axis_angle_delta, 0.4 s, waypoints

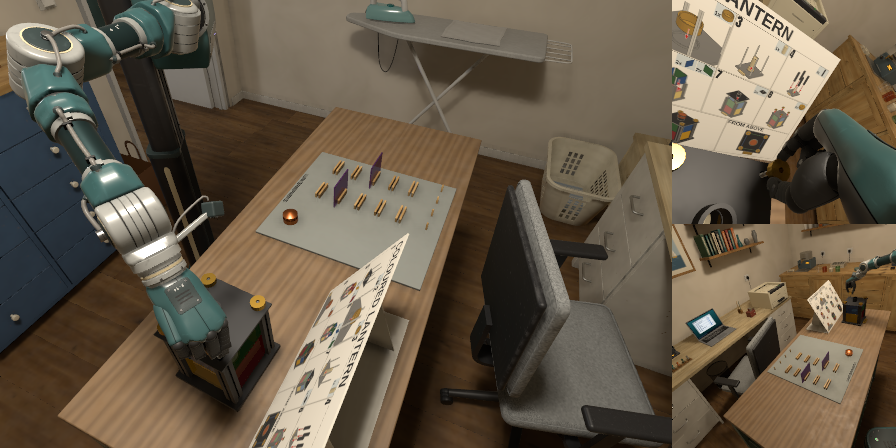R 153 -823 213, -1 -2 -100, 60 -80 1, 10, tips 15 28 124, 16 63 126, 6 44 69, -9 36 64, -20 40 55. Base. Camera 289 -1145 769, 10 71 -70, 99 -13 2

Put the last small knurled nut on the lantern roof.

position: 0.1 0.0 -0.9; rotation: -0.97 0.24 -0.01 0.4; gripper: 0.0; thumb: 0.2 1.8 -0.5; index: 0.3 -1.8 -0.6; middle: 0.0 0.0 0.0; ring: 0.0 0.0 -0.1; little: 0.0 0.0 0.1
base: 0.0 0.0 0.0
